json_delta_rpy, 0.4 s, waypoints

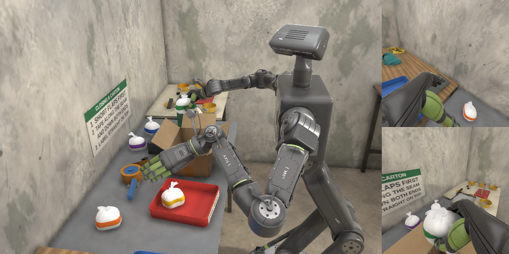R 555 -406 284, 63 15 -76, 38 -92 13, 59, tips 15 8 124, 20 80 126, 3 82 126, -13 78 122, -28 78 109. L 499 299 368, 68 -31 -67, -52 -84 -14, 96, tips 15 12 123, 21 -106 124, 4 -106 125, -13 -107 122, -28 -104 102. Base. Camera 182 1163 959, 19 -87 -45, -98 -19 -5

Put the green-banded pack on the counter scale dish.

{"right": {"position": {"x": 0.7, "y": 2.3, "z": 1.8}, "rotation": {"roll": -0.2, "pitch": 0.1, "yaw": -0.1}, "grip": 0.46, "thumb": {"thumb_x": 0.9, "thumb_y": 22.4, "thumb_z": -2.0}, "index": {"index_x": 0.3, "index_y": -10.7, "index_z": -1.3}, "middle": {"middle_x": 1.1, "middle_y": -7.1, "middle_z": -1.2}, "ring": {"ring_x": 0.2, "ring_y": -2.9, "ring_z": -0.3}, "little": {"little_x": 0.4, "little_y": -1.3, "little_z": 0.1}}, "left": {"position": {"x": 0.7, "y": 2.9, "z": -1.4}, "rotation": {"roll": -0.3, "pitch": 0.1, "yaw": 0.0}}, "base": {"forward": 0.0, "left": 1.1, "turn_left": 0.1}}
